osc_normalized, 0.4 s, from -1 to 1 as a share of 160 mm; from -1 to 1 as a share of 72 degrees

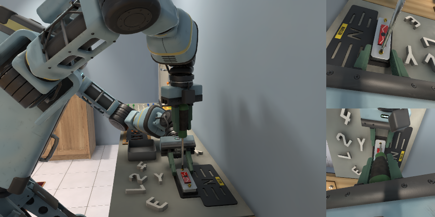R 456 -212 158, 1 0 -100, 97 25 1, 29. L 457 -212 20, -8 -86 -50, -99 10 -1, 42. Base. Camera 235 -927 381, 22 95 -22, 97 -23 -1

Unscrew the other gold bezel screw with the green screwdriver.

[-0.006, -0.010, 0.003, -0.004, -0.003, 0.617, 1.00, 0.000, 0.000, 0.000, 0.000, 0.000, 0.000, 0.45, 0.000, 0.000, 0.000]
